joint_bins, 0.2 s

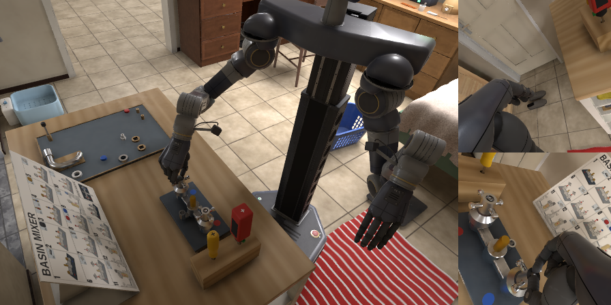R joints 48 45 -63 105 35 -83 16, 516 -177 951, 0 0 -100, 96 26 0, 0, tips 18 35 106, 19 55 107, 7 44 68, -10 41 61, -22 40 55. L joints 75 30 -33 130 45 -115 -8, 346 351 1017, 0 0 -100, -100 0 0, 96, tips 15 12 123, 21 -106 124, 4 -106 125, -13 -107 122, -28 -104 102. Torso joints 600. Base. Camera 937 320 1693, -58 -43 -70, -62 78 4

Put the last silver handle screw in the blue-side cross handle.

128 128 128 128 128 128 128 5 129 125 128 128 131 128 128 128 128 128 128 128 128 128 128 128 128 128 128 128 128 128 255 128 128 128 128 128 128 128 128 128 128 128 128 128 128 128 128 128 128 128
